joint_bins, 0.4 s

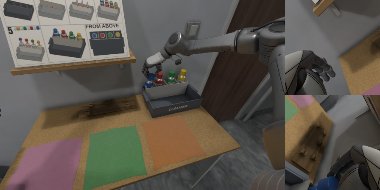R joints 102 67 -113 80 -30 39 97, 726 -236 208, 33 -7 -94, 19 98 0, 29, tips 15 29 134, 24 74 136, 6 74 135, -11 67 131. L joints 106 105 -92 123 -101 71 -131, 489 397 249, -3 14 -99, -99 -15 1, 69, tips 12 -8 134, 25 -93 135, 6 -93 135, -11 -94 131. Torso joints 605. Base. Head -15 38. Camera 138 -22 546, 76 -20 -62, -26 -97 0

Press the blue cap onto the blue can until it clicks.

119 112 134 95 138 141 115 35 128 128 128 128 128 128 128 128 128 128 128 128 128 128 128 128 128 128 128 170 128 128 128 128 128 128 128 128 128 128 128 128 128 128 128 128 128 128
